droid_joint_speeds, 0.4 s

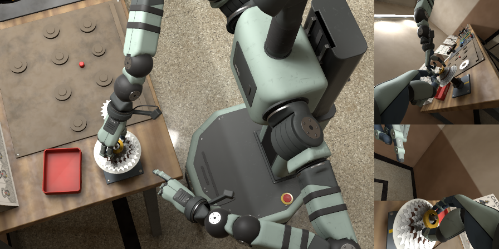R joints 133 7 54 102 32 -5 -28, 499 50 993, -1 0 -100, 79 62 -1, 43, tips 12 12 104, 20 67 105, 6 67 105, -8 34 53. L joints 122 95 63 133 31 -15 -96, 406 207 998, 27 -39 -88, -50 72 -48, 0, tips 27 -65 79, 24 -93 102, 4 -34 54, -8 -32 49. Torso joints 696. Base. Camera 500 597 2453, -13 -35 -93, -95 31 1

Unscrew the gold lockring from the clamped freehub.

[0.02, -0.74, 0.23, -0.42, 1.28, -0.17, 1.92, 0.47, 0.000, 0.004, 0.000, 0.000, 0.000, 0.000, 0.000, -0.004, 0.000, 0.000, 0.001, 0.003, 0.00, -0.01, 0.00, 0.00, -0.01, 0.01, 0.00, 1.00, 0.000, 0.000, 0.000, 0.000, 0.000, 0.000, 0.000, 0.000, 0.000, 0.000, 0.000, 0.000, 0.001, 0.000, 0.000, 0.000]
